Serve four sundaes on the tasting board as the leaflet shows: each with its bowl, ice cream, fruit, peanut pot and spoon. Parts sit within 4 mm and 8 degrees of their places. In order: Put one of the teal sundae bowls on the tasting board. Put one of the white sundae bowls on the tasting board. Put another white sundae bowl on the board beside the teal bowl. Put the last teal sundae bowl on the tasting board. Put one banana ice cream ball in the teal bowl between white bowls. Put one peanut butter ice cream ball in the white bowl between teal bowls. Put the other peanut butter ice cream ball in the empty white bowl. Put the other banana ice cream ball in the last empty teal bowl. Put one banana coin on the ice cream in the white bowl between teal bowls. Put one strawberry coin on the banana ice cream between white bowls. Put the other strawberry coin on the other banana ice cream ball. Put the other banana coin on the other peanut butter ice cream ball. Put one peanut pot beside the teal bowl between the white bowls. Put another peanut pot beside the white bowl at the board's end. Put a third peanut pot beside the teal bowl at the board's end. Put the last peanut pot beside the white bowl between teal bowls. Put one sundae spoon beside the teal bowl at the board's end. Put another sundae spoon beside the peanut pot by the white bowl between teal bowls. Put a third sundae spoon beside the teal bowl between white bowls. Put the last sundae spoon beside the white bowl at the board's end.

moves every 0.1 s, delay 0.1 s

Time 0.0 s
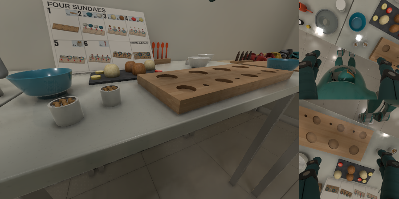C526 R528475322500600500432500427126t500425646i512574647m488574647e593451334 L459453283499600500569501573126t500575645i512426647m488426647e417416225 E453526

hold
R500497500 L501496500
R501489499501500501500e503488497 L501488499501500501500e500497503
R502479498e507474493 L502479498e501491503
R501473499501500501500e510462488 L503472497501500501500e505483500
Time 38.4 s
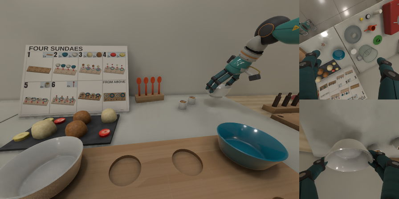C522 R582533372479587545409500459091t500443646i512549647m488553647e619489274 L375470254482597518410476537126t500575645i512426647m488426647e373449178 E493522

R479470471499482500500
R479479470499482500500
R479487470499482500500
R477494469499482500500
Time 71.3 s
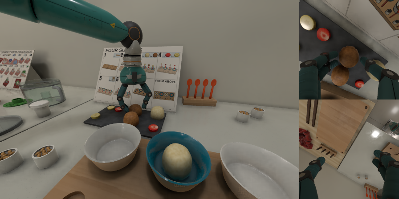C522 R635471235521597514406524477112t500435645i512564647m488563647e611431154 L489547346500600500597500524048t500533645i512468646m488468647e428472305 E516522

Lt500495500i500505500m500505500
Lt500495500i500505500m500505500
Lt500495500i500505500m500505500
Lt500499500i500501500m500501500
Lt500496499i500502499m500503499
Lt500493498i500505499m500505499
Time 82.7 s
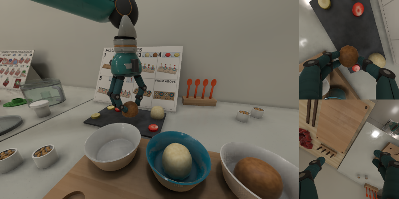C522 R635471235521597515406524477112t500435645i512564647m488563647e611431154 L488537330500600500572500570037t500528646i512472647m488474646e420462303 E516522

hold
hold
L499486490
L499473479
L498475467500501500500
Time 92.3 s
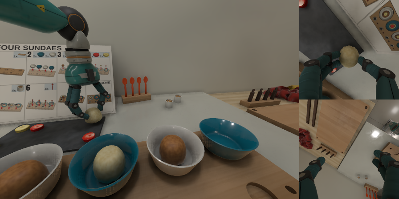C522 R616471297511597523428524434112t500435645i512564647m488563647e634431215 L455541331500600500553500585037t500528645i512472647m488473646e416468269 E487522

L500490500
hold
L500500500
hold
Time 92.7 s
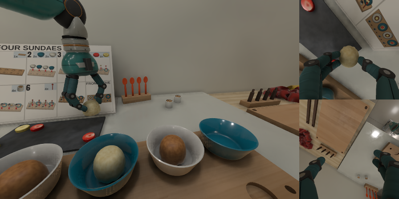C522 R616471297511597523428524434112t500435645i512564647m488563647e634431215 L455537331500600500553500585037t500528645i512472647m488473646e416467269 E487522

L508493497500499500500
L524482492500496500500
L538478487500493500500
L546483483500492500500
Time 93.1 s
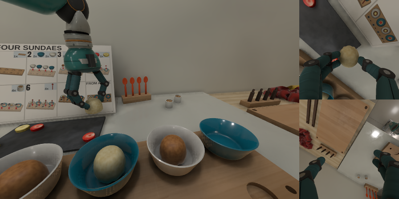C522 R616471297511597523428524434112t500435645i512564647m488563647e634431215 L462532329500600501549499587037t500528645i512472647m488473646e419463269 E487522

L549489482499492500500
L550493482499491500500
L551496482499491500500
L552497482500491500500
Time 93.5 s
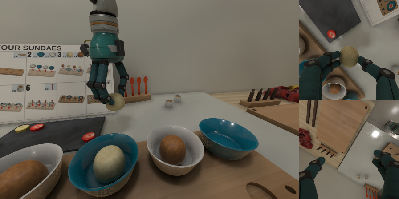C522 R616471297511597523428524434112t500435645i512564647m488563647e634431215 L484527321500600500537500593037t500528645i512472647m488473646e430460273 E487522

L551497482500491500500
L551498481500492500500
L551498482500492500500
L551498482500492499500
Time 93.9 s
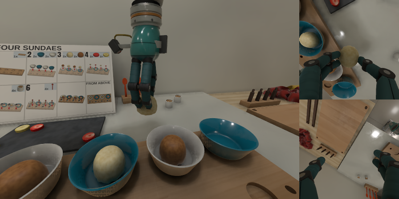C522 R616471297511597523428524434112t500435645i512564647m488563647e634431215 L504526314499600500527500596037t500528645i512472647m488473646e441459275 E487522

L552498481500492499500
L551498482500491500500
L550499482500491500500
L550503482500491500500
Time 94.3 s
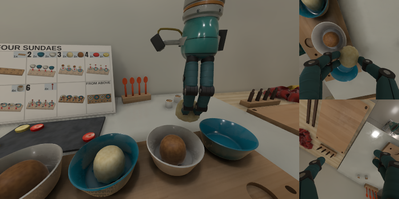C522 R616471297511597523428524434112t500435645i512564647m488563647e634431215 L530525305499600501512499599037t500528645i512472647m488473646e464458274 E487522

L540514486500493500500
L521527493500497499500
L506527498
L501513500
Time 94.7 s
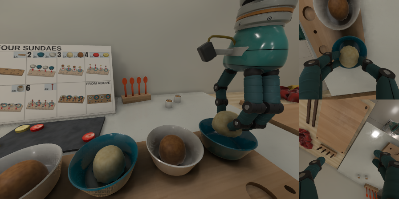C522 R616471297511597523428524434112t500435645i512564647m488563647e634431216 L543534300500600500504500600037t500527645i512472647m488473646e475464273 E487522

hold
L500500500
hold
L499502501
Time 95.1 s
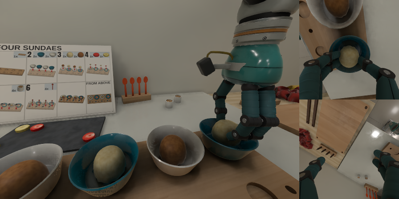C522 R616471297511597523428524434112t500435645i512564647m488563647e634431215 L544535300500600500504500600037t500527645i512472647m488473646e475464273 E487522

L499504502
L499506501
L500507500
L500508500
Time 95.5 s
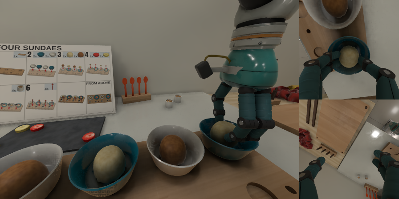C522 R616471297511597523428524434112t500435645i512564647m488563647e634431215 L543537300500600501504499600037t500527645i512472647m488473646e475466273 E487522

L500508500
L500506500
hold
hold
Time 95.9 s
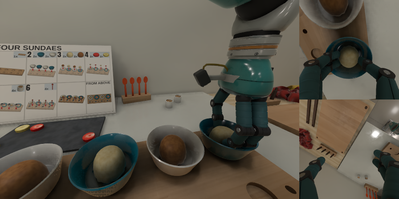C522 R616471297511597523428524434112t500435645i512564647m488563647e634431215 L543540301500600500504500600037t500527645i512472647m488473646e475467273 E487522

Lt500493498i500507498m500505499
L500499500t500498500i500502500m500502500
L500494500t500501500i500499500m500499500
L500487500t500502500i500498500m500498500
L500478500t500503500i500496500m500496500
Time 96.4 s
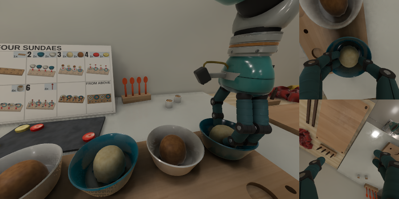C522 R616471297511597523428524434112t500435645i512564647m488563647e634431215 L543537301500600501504499600040t500529646i512471647m488472647e475465273 E487522

L500474499t500503500
L500483500t500503500
L500495500
hold
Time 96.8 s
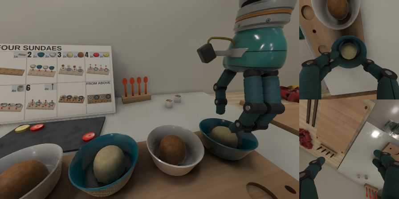C522 R616471297511597523428524434112t500435645i512564647m488563647e634431215 L543530300500600501504499600046t500532646i512468647m488469647e475461272 E487522

hold
Lm500499500
Lt500506502i500494501m500493502
Lt500517504i500480503m500481503
Lt500534502i500469502m500467502
Lt500533499i500469499m500466499
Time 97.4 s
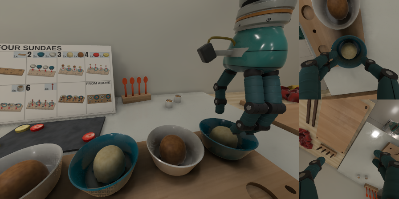C522 R616471297511597523428524434112t500435645i512564647m488563647e634431215 L543530300500600501504499600069t500543649i512457650m488457649e475461272 E487522

Lt500525496i500477497m500477497
Li500486497m500487497
Lt500506498
Lt500503499
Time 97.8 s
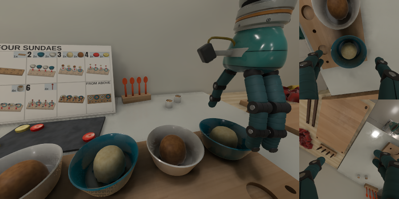C522 R616471297511597523428524434112t500435645i512564647m488563647e634431215 L543530300500600501504499600126t500573646i512428647m488428647e475461272 E487522

hold
L497500501t500495500i500503500m500504500
L480500503500502501500t500487500i500511500m500512500
L462501506500504500500
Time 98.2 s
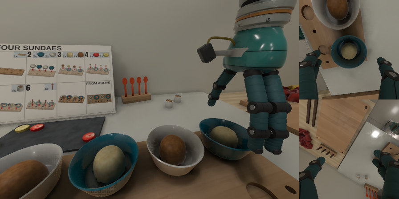C522 R616471297511597523428524434112t500435645i512564647m488563647e634431215 L543530301500600501504499600126t500574646i512427647m488427647e474461273 E487522

L452502508500505500500t500490499i500510499m500510499
L448502508500506500500t500493500i500510499m500510499
L448502508499506500500t500495500i500510499m500511499
L449502508499505500500t500495500i500511500m500512500
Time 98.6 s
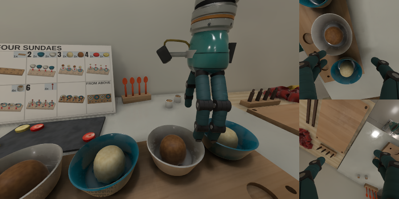C522 R616471297511597523428524434112t500435645i512564647m488563647e634431215 L521531304500600501513499599098t500559646i512443647m488444647e450459276 E487522

L449502508500505501500t500494500i500512499m500513498
L448502508500505501500t500493500i500513495m500513493
L449502508500505500500t500492500i500512490m500513488
L449502509500506500500t500492499i500513485m500512486
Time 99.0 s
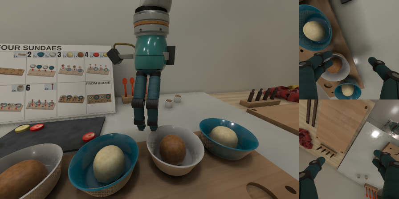C522 R616471297511597523428524434112t500435645i512564647m488563647e634431215 L501532307500600500519500598079t500553646i512456645m488458644e435459274 E487522

L448502508500506501500t500491496i500511489m500510491
L448502508500505501500t500491492i500504493m500503495e465498486
L449502508500505500500t500490489i500503498m500503499e467498484
L449502509500505500500t500488487i500503499
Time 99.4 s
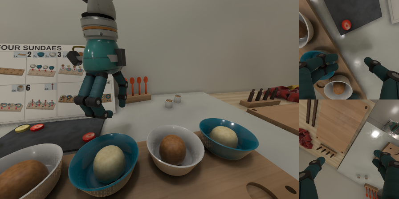C522 R616471297511597523428524434112t500435645i512564647m488563647e634431215 L475533311500600501529500596053t500540640i512470631m488470631e414459267 E487522

L449502508500505500500t500490492i500501500m500501500
L448503508500506501500t500498502i500502500m500503500
L449502509500506501500t500506504m500501500
L449502508500505500500t500501498
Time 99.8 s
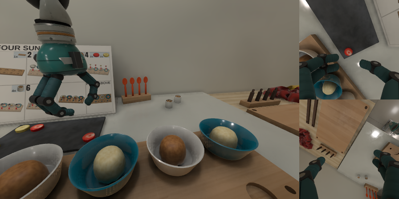C522 R616471297511597523428524434112t500435645i512564647m488563647e634431215 L452534314500600500537500593042t500531633i512472630m488473631e402461259 E487522

L448502508500505500500t500497495
L449503508500506500500
L449506508500506501500t500497499
L450509509500506501500t500498500
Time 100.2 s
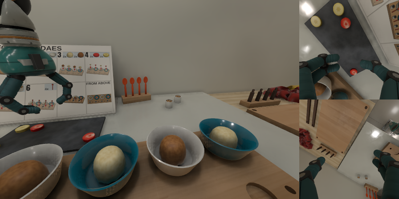C522 R616471297511597523428524434112t500435645i512564647m488563647e634431215 L432535317500600500544500590040t500531630i512473630m488473631e395463254 E487522

L451514508500505500500
L454519507501505500500
L464524506501504501500
L475524504500503501500e500510501
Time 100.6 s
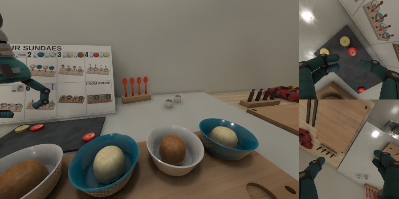C522 R616471297511597523428524434112t500435645i512564647m488563647e634431215 L408542321500600500552500586039t500529630i512473630m488473631e391469250 E487522

L488515502
hold
hold
L500499500
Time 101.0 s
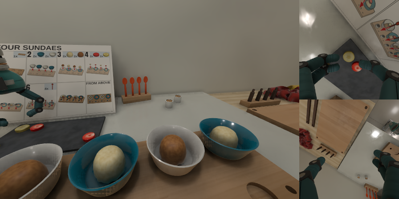C522 R616471297511597523428524434112t500435645i512564647m488563647e634431215 L404547322500600499553501585038t500529630i512473630m488473631e391470251 E487522

L500502500
L501510499501500500500
L502519497
L502519497
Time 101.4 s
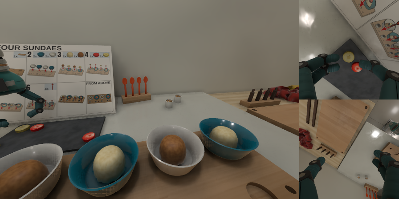C522 R616471297511597523428524434112t500435645i512564647m488563647e634431215 L404550321499600500553500585038t500529630i512473630m488473631e391472251 E487522

L501514499
L500507500
hold
hold
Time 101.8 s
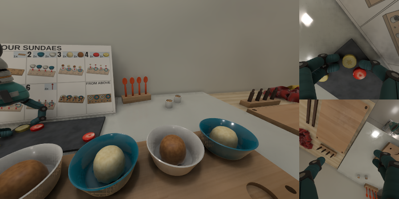C522 R616471297511597523428524434112t500435645i512564647m488563647e634431215 L404555321499600500553500584038t500529630i512473630m488473631e391474251 E487522

Lt500496500i500504500m500504500
Lt500495500i500505500m500505500
Li500505500m500505500
Lt500497500i500505500m500505500
Lt500498500i500505500m500505500
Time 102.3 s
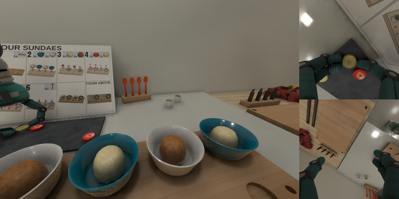C522 R616471297511597523428524434112t500435645i512564647m488563647e634431215 L404555321499600500553500585029t500524630i512478630m488478631e391474251 E487522

Lt500498500i500505500m500505500
Lt500497500i500505500m500505500
Lt500501500i500499500m500505500
Lt500500499i500501500m500501500
